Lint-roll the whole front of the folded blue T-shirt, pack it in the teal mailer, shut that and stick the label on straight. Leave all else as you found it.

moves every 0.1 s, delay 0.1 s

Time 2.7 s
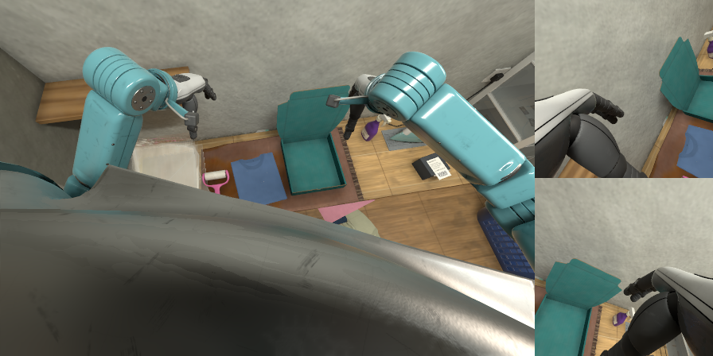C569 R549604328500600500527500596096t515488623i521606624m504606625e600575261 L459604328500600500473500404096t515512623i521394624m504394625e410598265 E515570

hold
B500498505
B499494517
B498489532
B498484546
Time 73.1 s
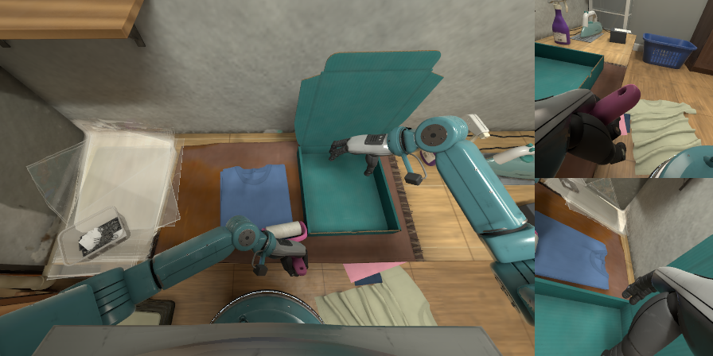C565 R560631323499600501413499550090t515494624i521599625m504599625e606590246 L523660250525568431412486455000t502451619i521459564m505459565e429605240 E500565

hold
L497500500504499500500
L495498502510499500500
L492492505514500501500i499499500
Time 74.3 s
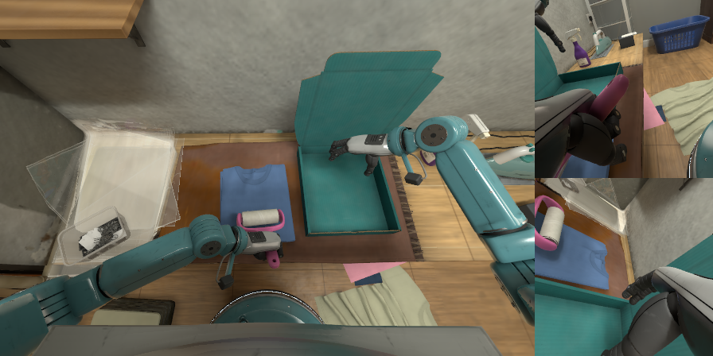C565 R560631322499600501413499550090t515494624i521599625m504599625e606590246 L500654262521591464411503454000t502453620i521458564m506461564e403596237 E500565

L451502521507503502500i499500501m499499500
L452503520506502502500m499498500
L452503520506502502500i498500501m499497499
L451503521506502502500m500498498
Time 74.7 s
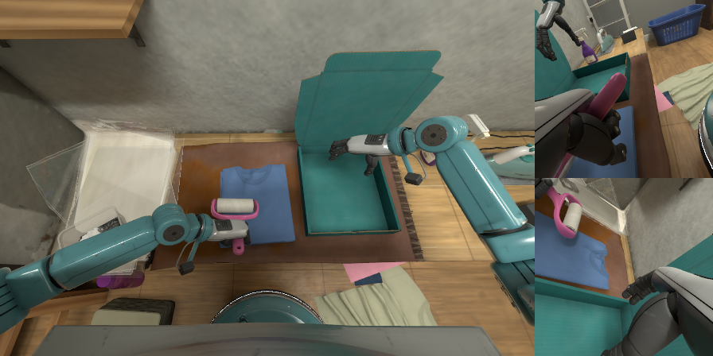C565 R560631322499600501413499550090t515494624i521599625m504599625e606590246 L479655271517595473409504458000t502451619i520458564m505459565e390586239 E500565

L451503521507502502500m500500496
L451503520507503502500i501500499m501501496
L452503520507503502500
L453503520506502501500
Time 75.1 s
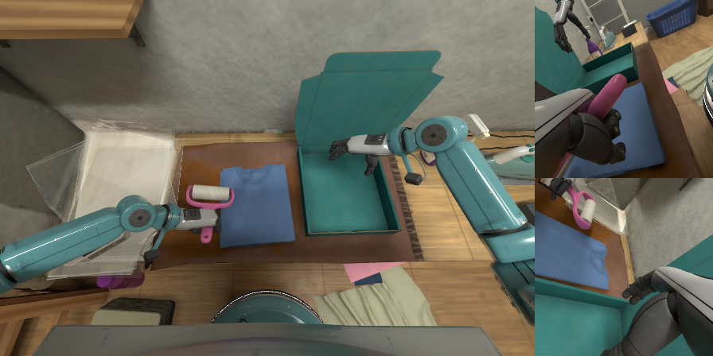C565 R560631322499600501413499550090t515494624i521599625m504599625e606590246 L457657280514597482408506462000t502451619i520458564m505459564e382577239 E500565

L456504518506502501500
L466508513505502501500
L477512508503501501500
L487516504
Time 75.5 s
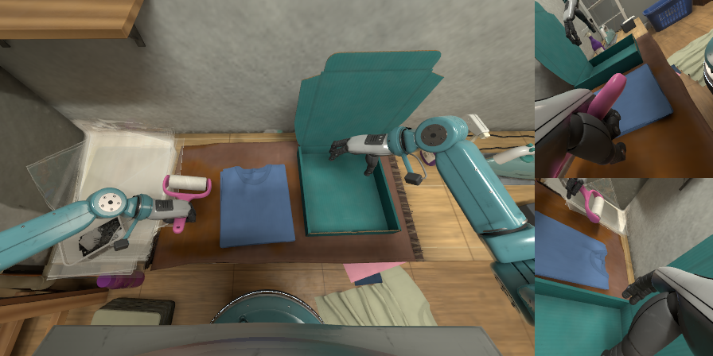C565 R560631322499600501413499550090t515494624i521599625m504599625e606590246 L441659287512599489407508465000t502451619i520458564m505459564e380575238 E500565

L493518502501500501500
L496519500
L496519500
L496519500
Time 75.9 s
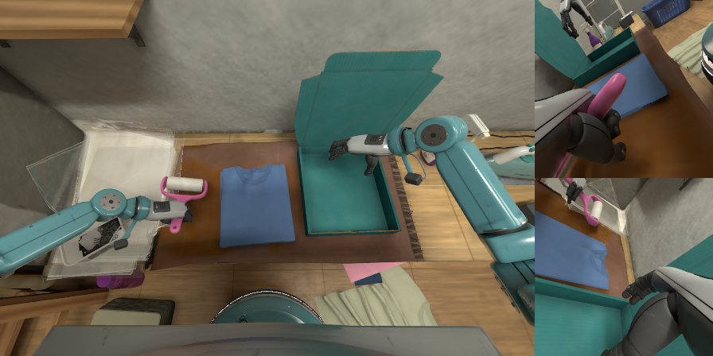C565 R560631322499600500413499550090t515494624i521599625m504599625e606590246 L437667288512599489407507465000t502451619i520458564m505459564e383579237 E500565

L497516500
L498509499e503503503
hold
hold
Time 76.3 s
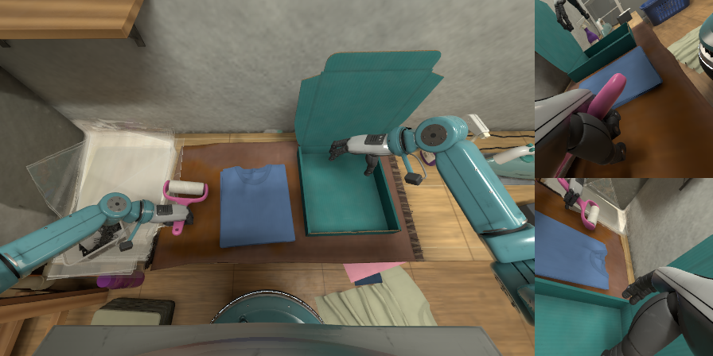C565 R560631322499600500413499550090t515494624i521599625m504599625e606590246 L437673288512599489407507465000t502451619i520458564m505459564e386582238 E500565

hold
L500500501
hold
Lt493521503m500502499
Lt493523503i501500499m500503499
